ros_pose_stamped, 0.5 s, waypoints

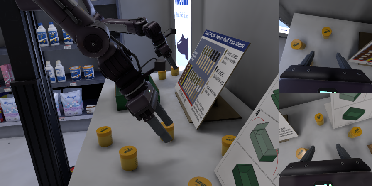R 420 -507 93, 53 -10 -84, -19 -98 0, 74. L 552 154 92, 46 4 -89, 5 -100 -1, 75. Base. Camera 353 -1036 389, 1 94 -34, 100 -4 -8
right_pose: {position: {x: 0.4199, y: -0.5066, z: 0.0934}, orientation: {x: 0.955, y: -0.090, z: 0.282, w: 0.027}}
right_gripper: {position: 0.0735}
left_pose: {position: {x: 0.5517, y: 0.1545, z: 0.0918}, orientation: {x: -0.971, y: -0.025, z: -0.239, w: 0.012}}
left_gripper: {position: 0.0745}
base: {forward: 0.0000, left: 0.0000, turn_left: 0.000}

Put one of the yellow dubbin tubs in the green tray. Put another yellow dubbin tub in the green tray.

right_pose: {position: {x: 0.4450, y: -0.6277, z: 0.0934}, orientation: {x: 0.956, y: -0.131, z: 0.260, w: 0.036}}
left_pose: {position: {x: 0.6371, y: 0.1610, z: 0.0868}, orientation: {x: -0.980, y: -0.025, z: -0.200, w: 0.007}}
base: {forward: -0.0002, left: 0.0001, turn_left: 0.000}
